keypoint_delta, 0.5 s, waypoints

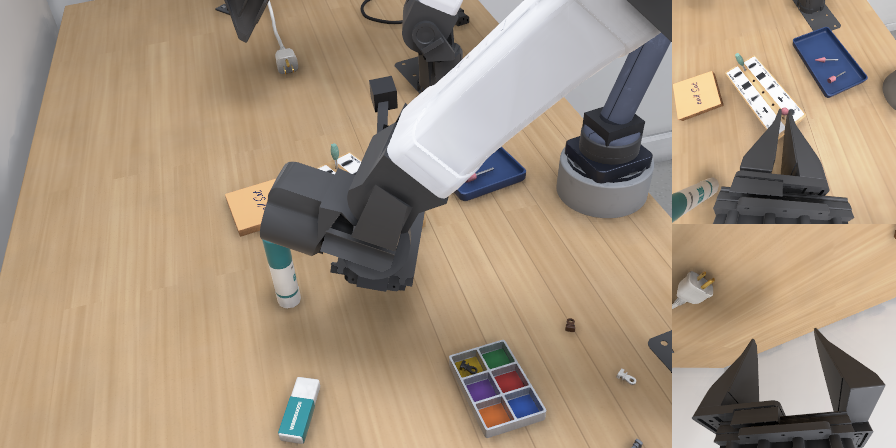R -164 411 892, -58 81 -7, -7 -14 -99, 75. L 7 471 577, 4 64 77, 97 16 -19, 8. Camera 540, -8 66 75, 99 11 0

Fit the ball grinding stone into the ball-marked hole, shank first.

R500500500 L499507499492494504508497501
